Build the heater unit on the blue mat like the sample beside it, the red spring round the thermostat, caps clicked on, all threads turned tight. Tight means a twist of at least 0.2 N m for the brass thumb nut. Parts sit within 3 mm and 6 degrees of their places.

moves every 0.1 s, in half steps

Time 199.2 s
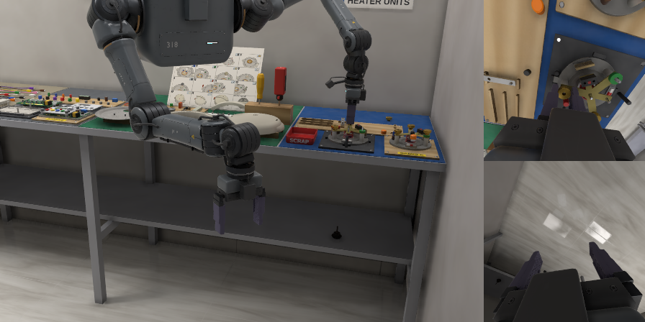C519 R498635515500600500414500449094e436588581 L600617694500600500480500402025e567494734

L500500500498618500500e500492496
L500500500498618500500
L500500500500618500500
L500500500500618500500
L500500500500616500500
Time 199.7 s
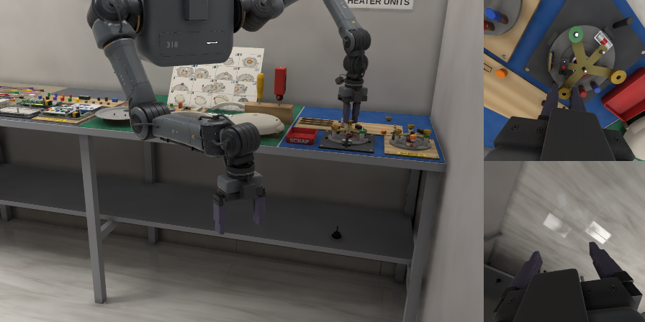C519 R498635515500600500414500449094e436588581 L600617694500600499401500486024e568490732

L500500500500616500500
L498500500500618500500
L498500500500618500500
L498500500500618500500
L498500500500616500500
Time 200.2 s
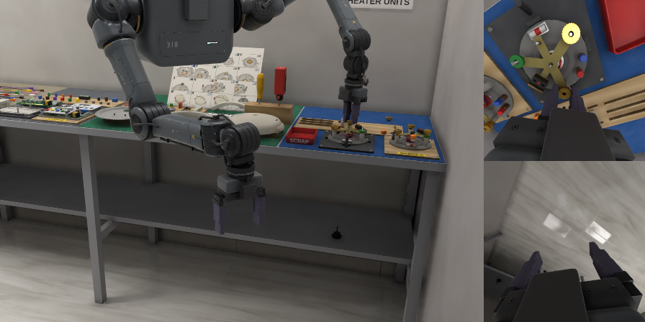C519 R498635515500600500414500449094e436588581 L600617694500600499445501583024e570487727

L498500500500616500500
L498500500500618500500
L498500500500618500500
L498500500500616500500
L498500500500616500500
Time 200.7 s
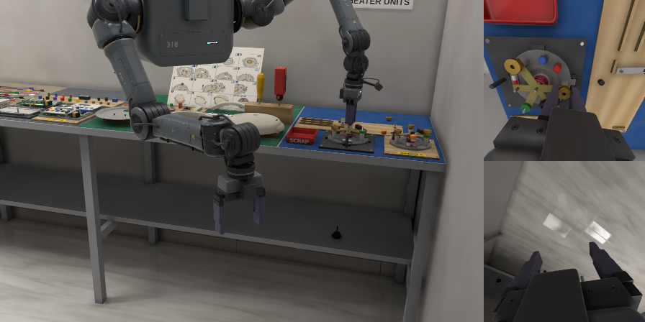C519 R498635515500600500414500449094e436588581 L600617694500600500551500586024e572483722

L498500500500618502500e505492486
L498500500500616502500
L500500500500616500500
L500500500500618500500
L500500500500618500500
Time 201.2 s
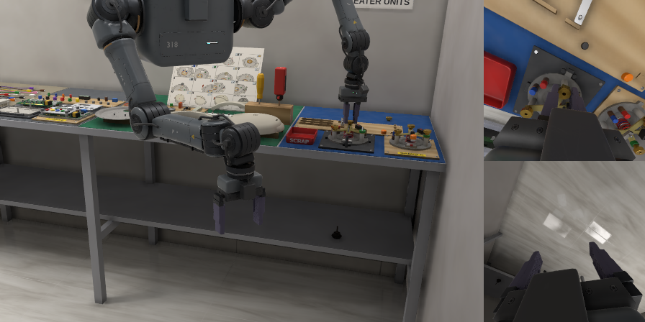C519 R498635515500600500414500449094e436588581 L600617694500600500600500502024e573480716

L500500500500616502510
L500500500500616502509
L500500500500608500500
L500500500500568500500
hold
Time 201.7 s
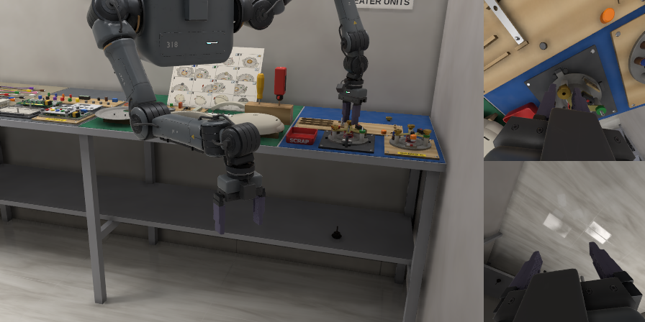C519 R498635515500600500414500449094e436588581 L600617694500600500558500419033e575477710

hold
hold
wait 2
L500500500500452500500
L500500500500404500500
L500500502502388500500
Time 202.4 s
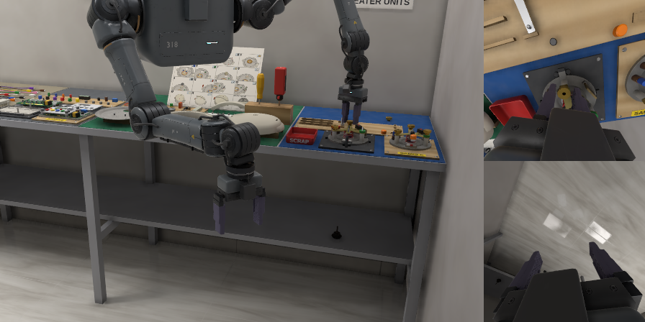C519 R498635515500600500414500449094e436588581 L600617694500600500583500445033e575478712

L500500502502386500500
L500500500500386500500
L500500500500386500500
L500500500500386500500
L500500500500386498500
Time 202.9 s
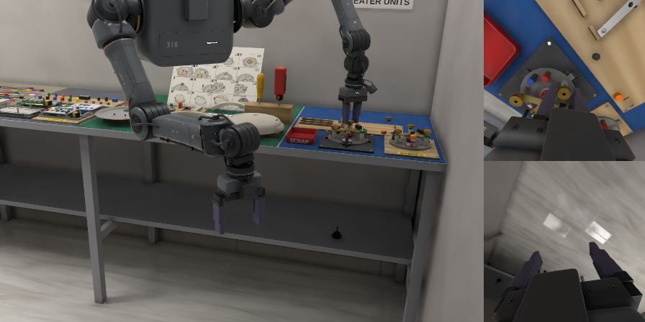C519 R498635515500600500414500449094e436588581 L600617694499600500587501549033e573482719

L500500500500388498500
L498502500500386500500
L500500500500386500500
L500500500502386500500
L500500498502386500500
